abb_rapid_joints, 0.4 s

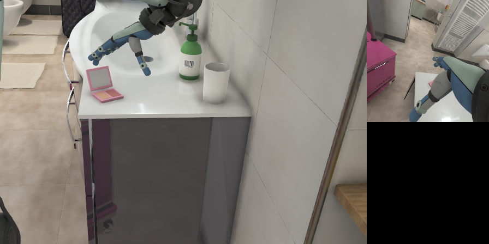R joints -42 25 -61 98 47 105 -120, 738 -11 119, -29 -3 -96, -16 99 2, 81, tips 11 -25 96, 21 114 89, 3 109 100, -13 113 90, -30 102 74. Camera 22 -524 466, 79 38 -48, 46 -88 7
MoveAbsJ [-41.5,25.3,-61.0,97.7,46.6,105.2,-119.8], vmax, fine, tool0;
g_MoveTo 80.6;
Set_thumb [11.4,-24.7,96.2];
Set_index [20.7,113.9,88.9];
Set_middle [3.1,109.4,100.0];
Set_ring [-13.4,113.4,89.7];
Set_little [-30.5,101.7,74.2];

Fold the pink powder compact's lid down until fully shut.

MoveAbsJ [-32.3,27.0,-50.1,95.6,63.4,102.7,-110.9], vmax, fine, tool0;
Set_thumb [11.5,-24.8,96.1];
Set_index [20.7,113.9,88.6];
Set_middle [3.2,109.0,99.8];
Set_ring [-13.9,113.3,90.2];
Set_little [-30.8,102.1,72.9];
